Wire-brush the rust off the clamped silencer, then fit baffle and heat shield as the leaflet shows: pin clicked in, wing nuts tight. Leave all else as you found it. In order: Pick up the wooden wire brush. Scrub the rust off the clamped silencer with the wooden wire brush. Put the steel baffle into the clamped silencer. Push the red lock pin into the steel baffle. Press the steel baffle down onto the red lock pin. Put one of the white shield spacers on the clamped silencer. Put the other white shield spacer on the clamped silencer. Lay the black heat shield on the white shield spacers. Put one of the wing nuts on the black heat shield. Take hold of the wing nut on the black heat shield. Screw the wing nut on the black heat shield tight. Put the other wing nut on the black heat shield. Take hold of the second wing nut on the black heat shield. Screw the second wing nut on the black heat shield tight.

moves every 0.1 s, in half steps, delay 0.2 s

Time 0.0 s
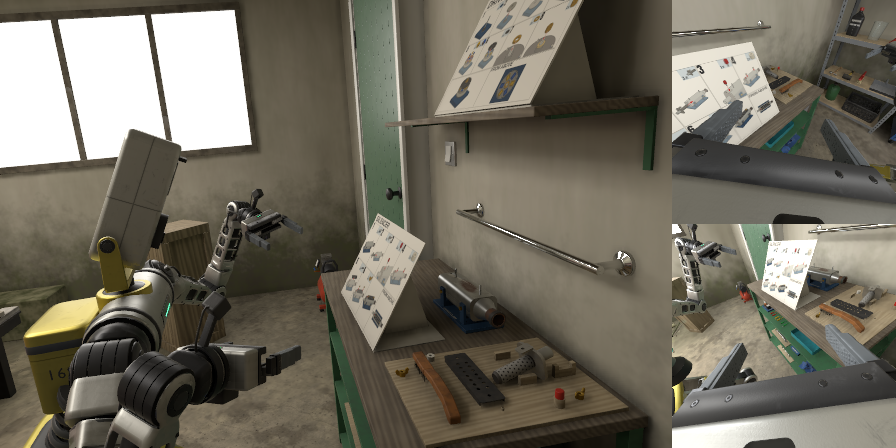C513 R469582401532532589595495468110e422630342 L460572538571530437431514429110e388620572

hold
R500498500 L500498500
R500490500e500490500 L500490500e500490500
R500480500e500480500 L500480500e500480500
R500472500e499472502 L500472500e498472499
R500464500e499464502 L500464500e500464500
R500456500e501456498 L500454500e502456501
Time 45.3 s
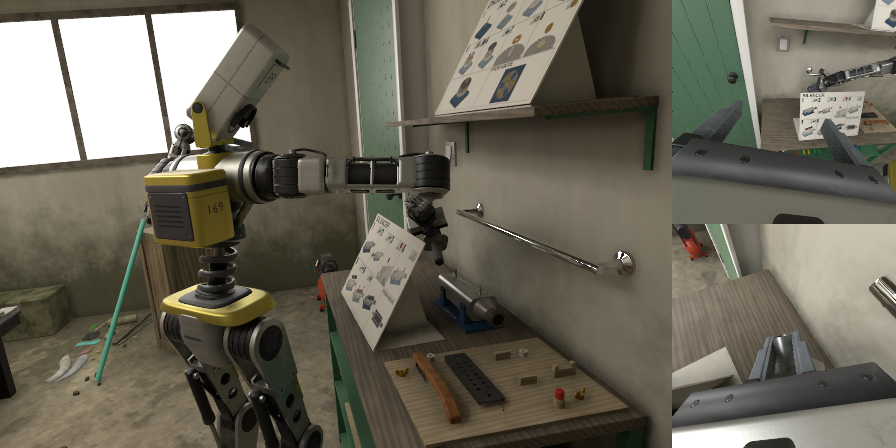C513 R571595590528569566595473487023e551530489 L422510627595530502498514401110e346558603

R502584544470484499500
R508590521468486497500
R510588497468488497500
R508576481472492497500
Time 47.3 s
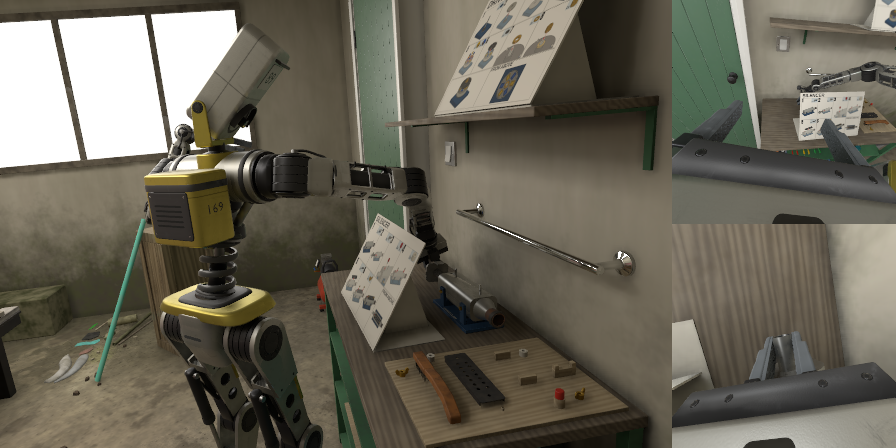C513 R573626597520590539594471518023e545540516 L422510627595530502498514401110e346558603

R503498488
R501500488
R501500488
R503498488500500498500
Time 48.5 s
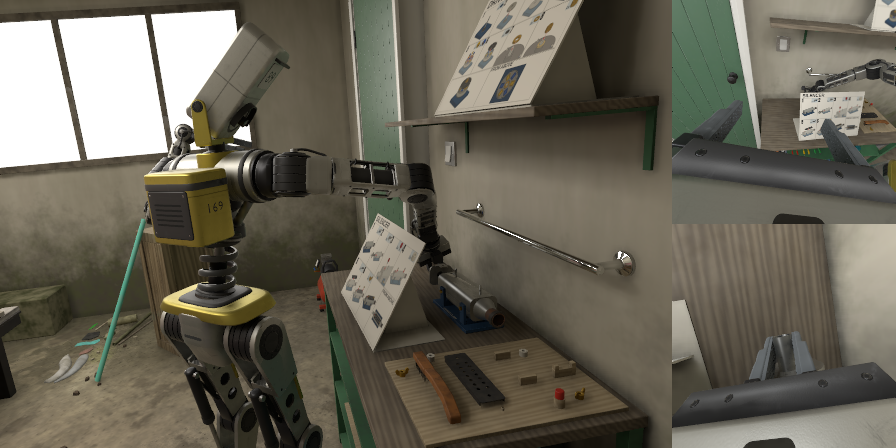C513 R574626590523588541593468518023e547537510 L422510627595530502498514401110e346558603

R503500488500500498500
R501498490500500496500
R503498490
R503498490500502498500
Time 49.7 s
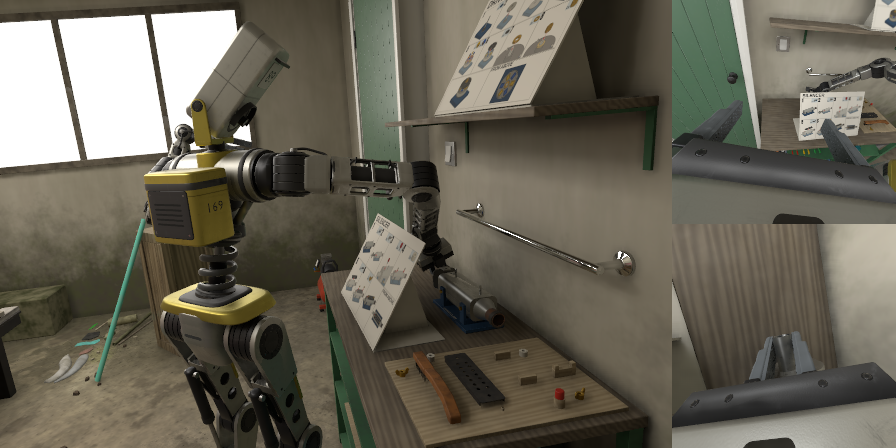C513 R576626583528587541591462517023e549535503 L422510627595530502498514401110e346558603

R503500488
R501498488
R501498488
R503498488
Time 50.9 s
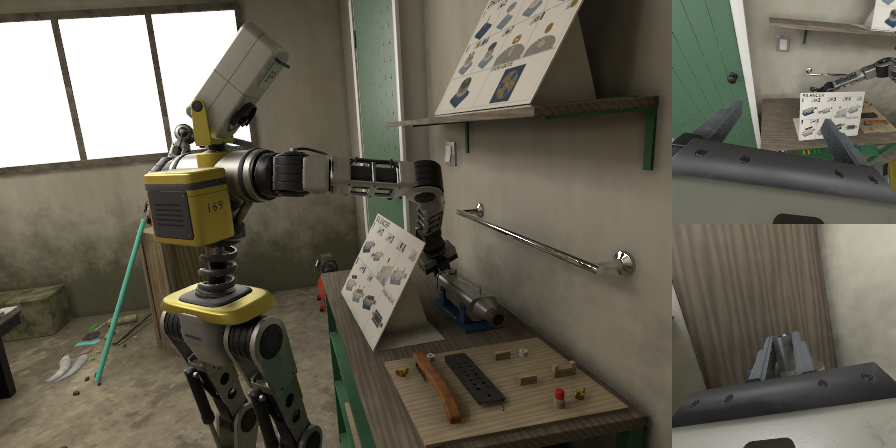C513 R578626575528587541591462517023e550534497 L422510627595530502498514401110e346558603

R503500488
R503500486
R502500484
R500498498500500500500
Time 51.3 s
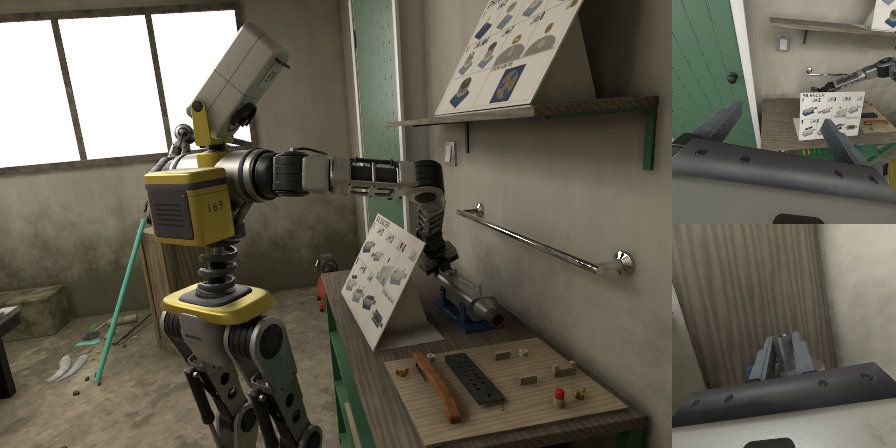C513 R578626574528587541591462517023e550534495 L422510627595530502498514401110e346558603

hold
hold
R500500498
hold
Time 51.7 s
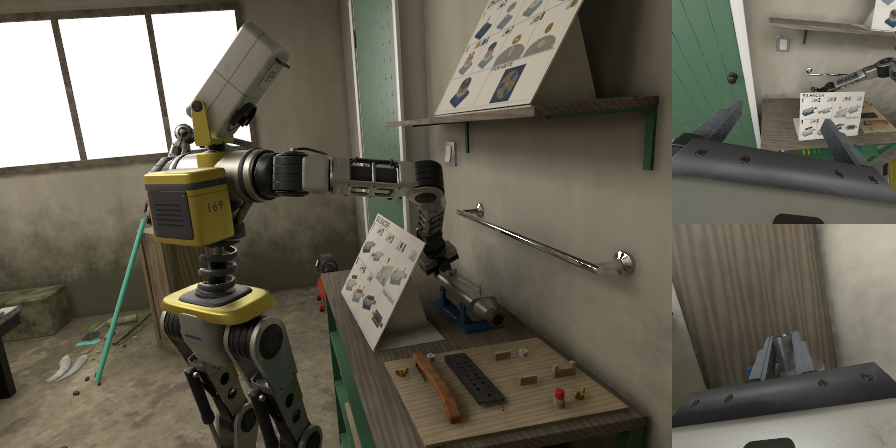C513 R578626574528586542591462517023e550534495 L422510627595530502498514401110e346558603

hold
R500500498500500500518
hold
R500502498
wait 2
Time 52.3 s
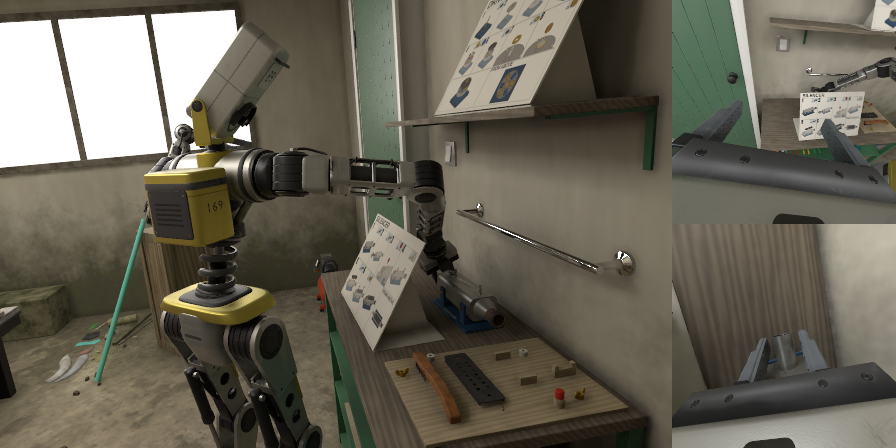C513 R578626574528586542591462517041e550535495 L422510627595530502498514401110e346558603

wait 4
R500500502
hold
hold
hold
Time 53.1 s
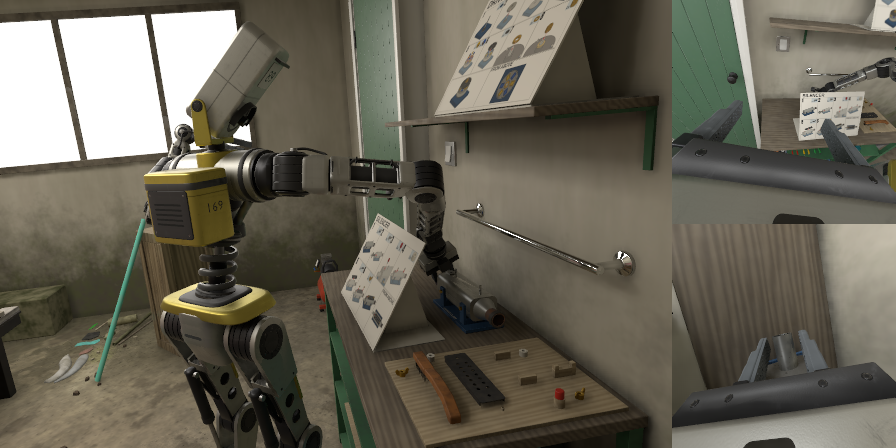C513 R578626574528586542591462517041e550535495 L422510627595530502498514401110e346558603

R494482497
R487462495
R487452493500500498500
R485450491500500500500
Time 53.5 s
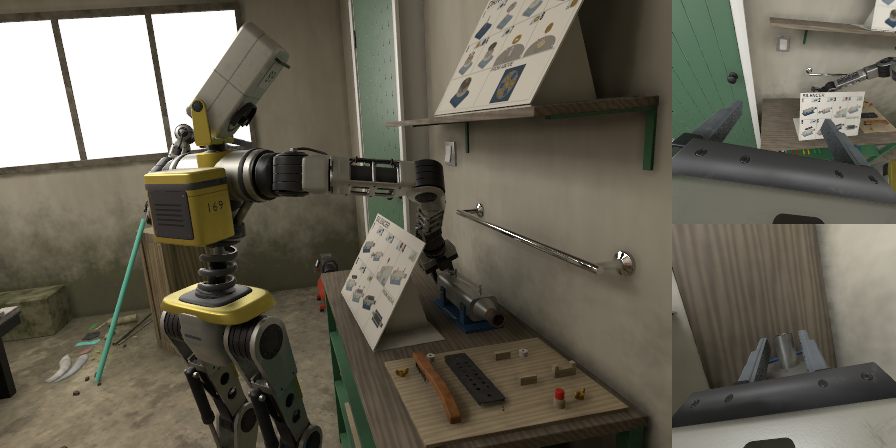C513 R576622574528586542591462517041e551533493 L422510627595530502498514401110e346558603

R483438488502504504500
R482426480505510510486
R488420461507514513500
R498422440509518513500
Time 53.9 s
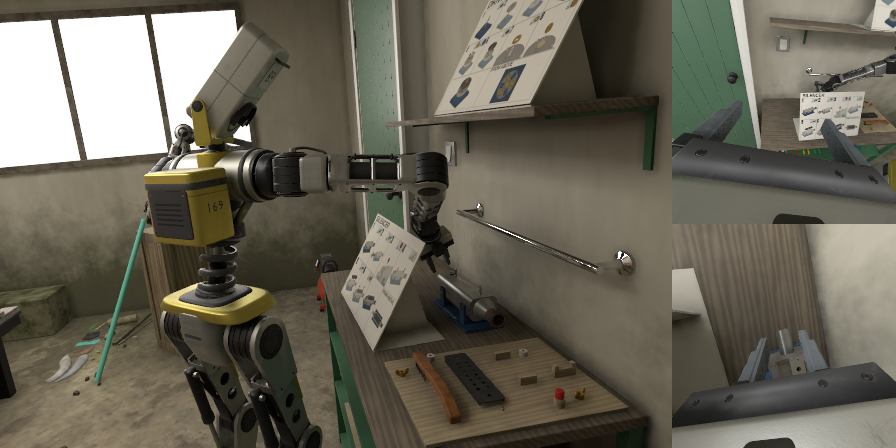C513 R573609571527586542592464513040e551528484 L422510627595530502498514401110e346558603

R510438421509520513500
R519456408509522513500
R524472401509524513500
R526484397509526511500
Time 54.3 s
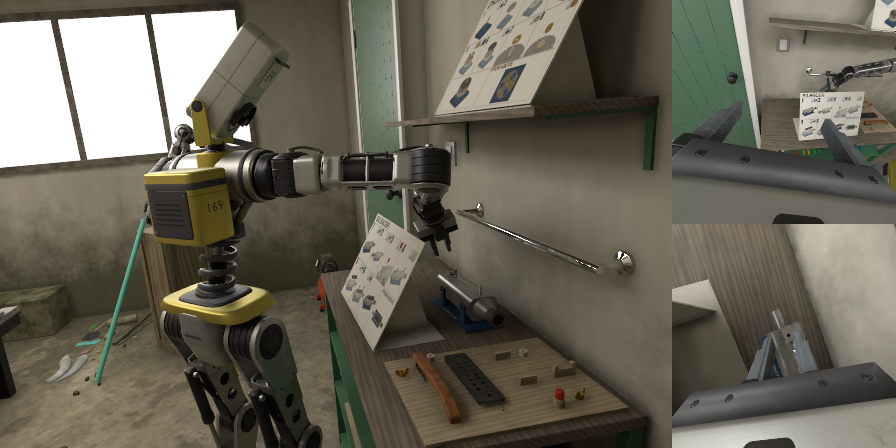C513 R574595555526586545596473497027e546525463 L422510627595530502498514401110e346558603

R530492397507528509500
R530498395505530510500e448510427
R530502395505532508500
R528506395505534508500
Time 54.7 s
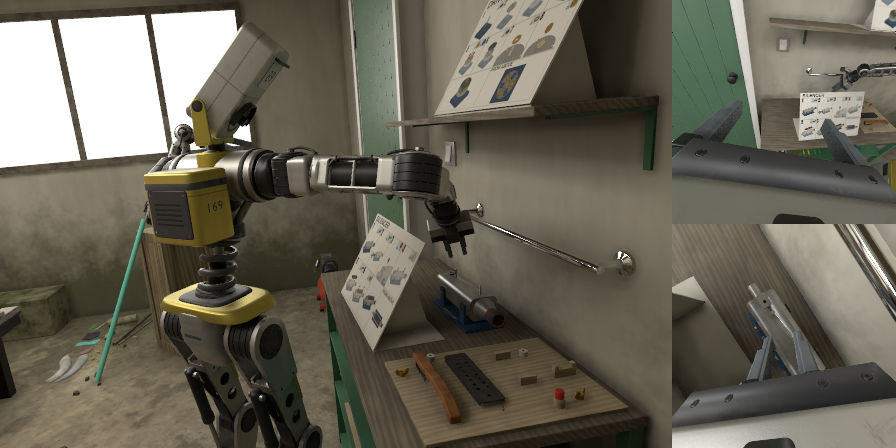C513 R580593532528585544595481475027e536526445 L422510627595530502498514401110e346558603

R528508393503536508500
R528510393503536506500e451506457
R528514393503536506500e454508462
R528516393503536506500e454504464
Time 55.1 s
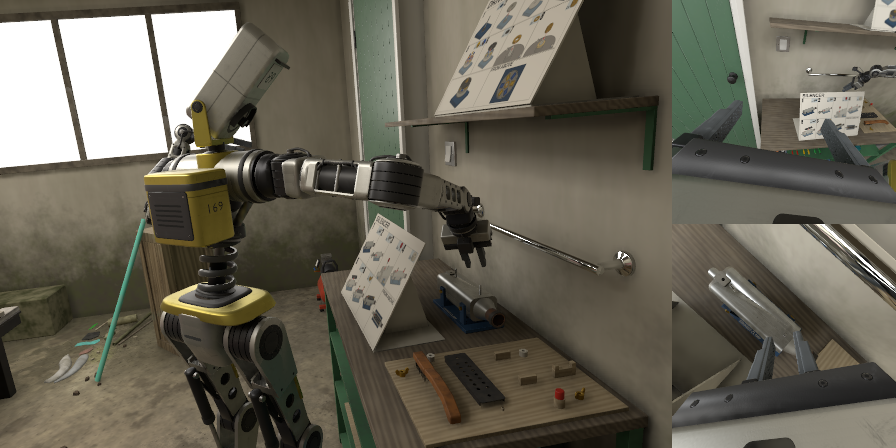C513 R585594512534586539588487454027e528526435 L422510627595530502498514401110e346558603

R525516391502536504500e457506470
R523518391502536504500
R522520393502534504500
R520522394502532502500
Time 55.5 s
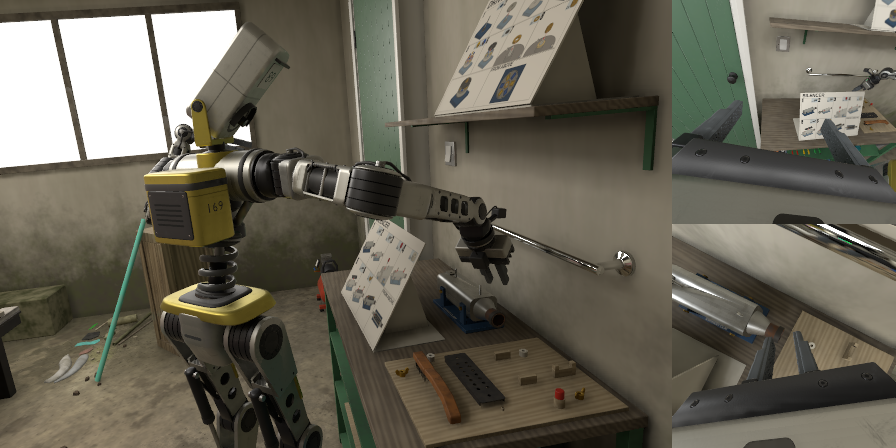C513 R592598485541586530570492429027e515528426 L422510627595530502498514401110e346558603

R520522394504530500500e466514483
R520524394506528499500
R516528396506526497500
R514532396506524495500
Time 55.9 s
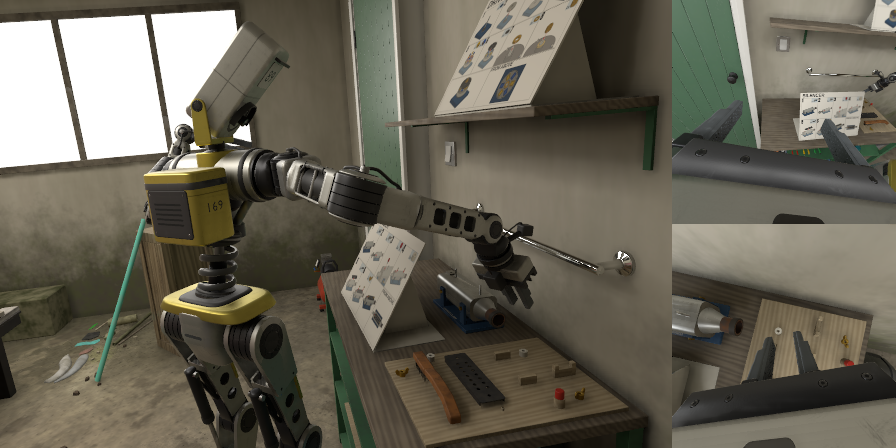C513 R596603462546586523552495415027e508530423 L422510627595530502498514401110e346558603

R514536398507522493500e475536494
R510540401507520493500e478546498
R508546415505518493500e484550504
R504548435503516494500
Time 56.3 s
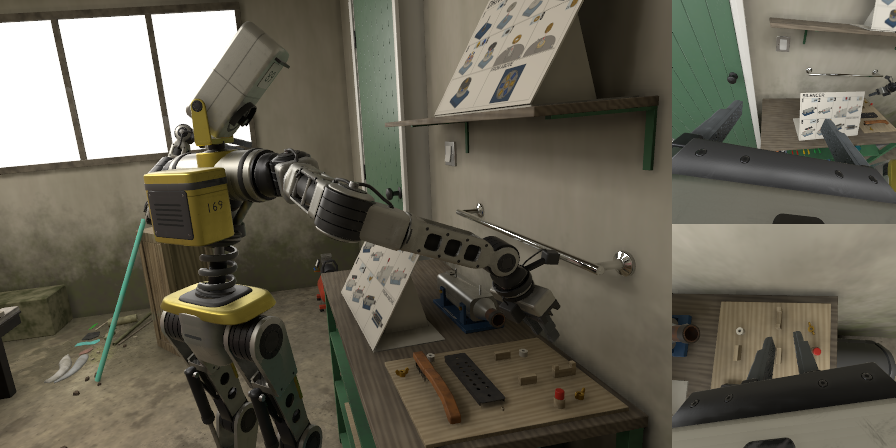C513 R598610440553582519537498407027e503537422 L422510627595530502498514401110e346558603

R502542462503512494500
R500532482502508496500
R501518494
hold
